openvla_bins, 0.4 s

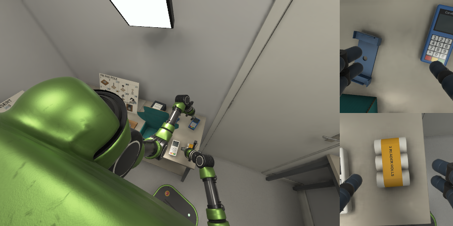R 153 272 867, 17 16 97, 94 26 -20, 89, tips 0 -54 145, 12 53 146, -12 53 146. L 132 26 988, -6 35 94, 88 45 -12, 86, tips 0 52 145, 12 -51 146, -12 -51 146. Base. Camera 928, 0 -61 -79

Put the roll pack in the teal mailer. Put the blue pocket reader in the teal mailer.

128 128 128 128 128 128 180 128 128 128 128 128 128 128 128 128 173 151 149 121 165 129 175 128 128 128 128 128 128 128 128 128 128 128 128
